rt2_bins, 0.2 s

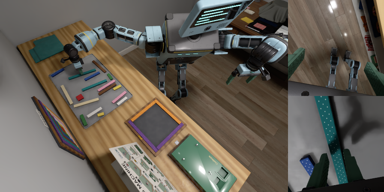R 98 -807 41, 1 0 -100, -93 -37 -1, 28. L 478 182 295, 0 0 -100, 0 -100 0, 110. Base. Camera 936 -418 948, -53 8 -85, 10 99 3

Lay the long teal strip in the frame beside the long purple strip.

0 128 129 121 128 128 128 191 128 128 128 128 128 128 0 128 128 128
